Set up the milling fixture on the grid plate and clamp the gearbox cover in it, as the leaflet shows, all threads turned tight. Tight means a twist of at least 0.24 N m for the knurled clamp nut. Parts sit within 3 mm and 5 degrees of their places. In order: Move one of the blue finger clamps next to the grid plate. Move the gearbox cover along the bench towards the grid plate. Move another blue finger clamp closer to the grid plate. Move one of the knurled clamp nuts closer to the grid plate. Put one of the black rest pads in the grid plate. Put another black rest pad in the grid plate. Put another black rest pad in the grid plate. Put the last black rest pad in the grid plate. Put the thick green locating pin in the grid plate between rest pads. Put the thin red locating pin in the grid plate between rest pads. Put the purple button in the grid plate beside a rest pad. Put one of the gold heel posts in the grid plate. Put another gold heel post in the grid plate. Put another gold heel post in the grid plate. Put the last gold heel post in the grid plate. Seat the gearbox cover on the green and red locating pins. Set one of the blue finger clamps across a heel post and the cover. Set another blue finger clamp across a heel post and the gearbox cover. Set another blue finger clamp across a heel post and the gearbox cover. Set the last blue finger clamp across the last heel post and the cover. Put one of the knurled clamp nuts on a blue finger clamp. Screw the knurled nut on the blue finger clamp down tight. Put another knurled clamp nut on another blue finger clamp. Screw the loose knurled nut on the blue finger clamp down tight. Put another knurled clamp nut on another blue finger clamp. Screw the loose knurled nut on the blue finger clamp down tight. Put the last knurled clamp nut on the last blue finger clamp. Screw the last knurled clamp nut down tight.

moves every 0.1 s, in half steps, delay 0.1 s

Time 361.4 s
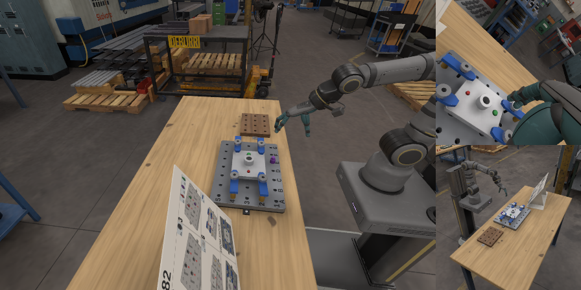C538 R560600398500600500405500532081t513490603i520590604m505590606e664548387

hold
hold
hold
hold
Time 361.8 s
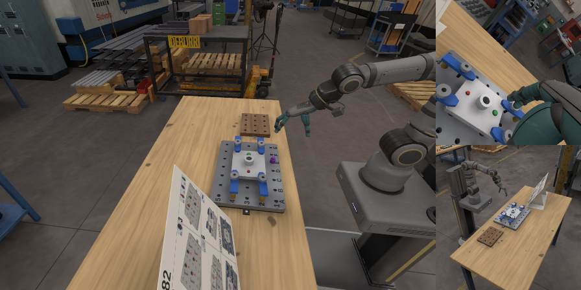C538 R560600398500600500405500532081t513490603i520590604m505590606e664548387

done
